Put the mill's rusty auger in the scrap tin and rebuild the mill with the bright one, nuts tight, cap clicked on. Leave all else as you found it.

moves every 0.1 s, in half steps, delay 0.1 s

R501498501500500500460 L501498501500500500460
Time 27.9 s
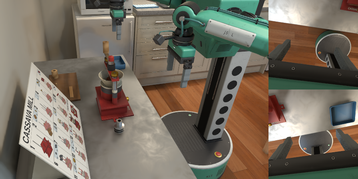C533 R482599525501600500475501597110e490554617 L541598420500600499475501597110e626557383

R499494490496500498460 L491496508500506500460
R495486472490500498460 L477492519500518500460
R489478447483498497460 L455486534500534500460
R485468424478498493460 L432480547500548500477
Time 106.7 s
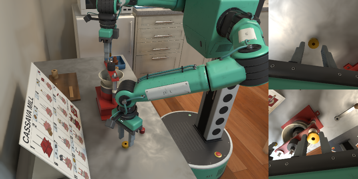C533 R476605475500600499515501599029e496557566 L499656398500600500430500571042e585565388

R501506501
R503508503
R503508503
R503508503500500500500
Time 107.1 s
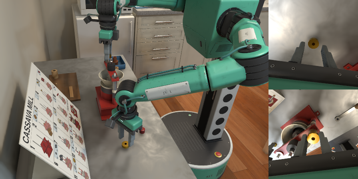C533 R476606475500600500515500599029e495558565 L499656398500600500430500571042e585565388

R503508503
R501508501
R501508501
R503506503
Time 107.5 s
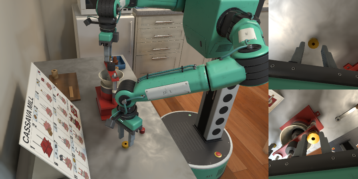C533 R475609475500600500515500599029e495559565 L499656398500600500430500571042e585565388

R503498503
hold
hold
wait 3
R503498503500546500500
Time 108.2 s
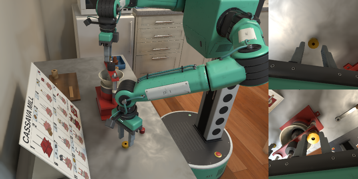C533 R475609475500600500515500599029e495559565 L499656398500600500430500571042e585565388

R503498503500592500500
R503498503500606500500
R503498503499606501500
R503498503499608501500
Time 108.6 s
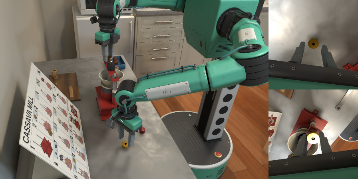C533 R475609475501600500571500571029e495559565 L499656398500600500430500571042e585565388

R503498503499610501500
R503498503499608501500
R503498503499608501500
R503498503499610501500
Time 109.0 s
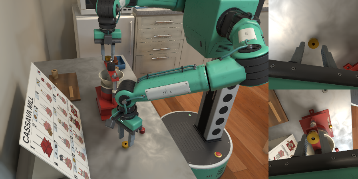C533 R475609475501600500600499497029e496558565 L499656398500600500430500571042e586565388

R503498503500602503513
R503498503501564501500
hold
hold
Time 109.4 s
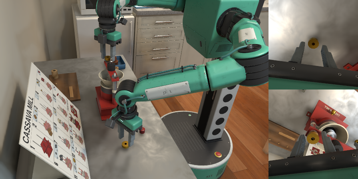C533 R476609475501600500582500442042e496557565 L499656398500600500430500571042e586565388

R501498504499500501500
R501488504
R500478503
R500476503
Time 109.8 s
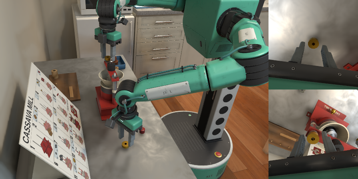C533 R475607475500600500581500441042e496556565 L499656398500600500430500571042e585565388

R498480507
R491488511
R487498515
R491510511
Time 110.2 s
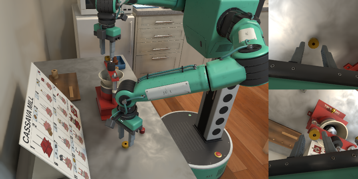C533 R474604476500600500581500441042e495555567 L499656398500600500430500571042e585565388

R498518504
hold
hold
hold
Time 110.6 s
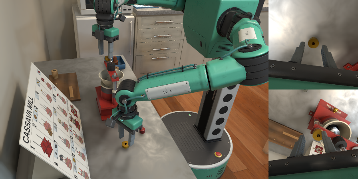C533 R473606477500600499581499441041e495556567 L499656398500600500430500571042e585565388

hold
R488510490
R474510481
R465510492
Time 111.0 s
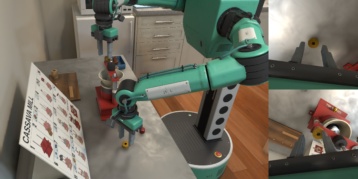C533 R470606475501600500581499441042e497556563 L499656398500600500430500571042e585565388

R470510512
R482510533
R497510547
R518510546
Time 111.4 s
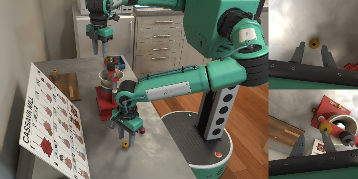C533 R467606479501600499581499441043e495556568 L499656398500600500430500571042e585565388

R533510535
R538510514
R537510493
R525510474
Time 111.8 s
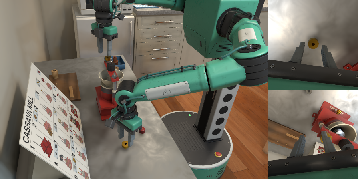C533 R473606482500600499580499440041e493556573 L499656398501600500430500571042e585565388

R506510462
R482510462
R464510473
R461510496
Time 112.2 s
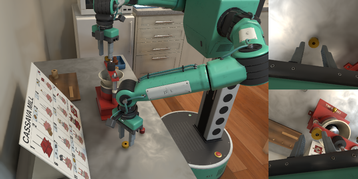C533 R471606475501600500581499441042e497556563 L499656398500600500430500571042e585566388

R467510514
R482510533
R498510545
R519510545
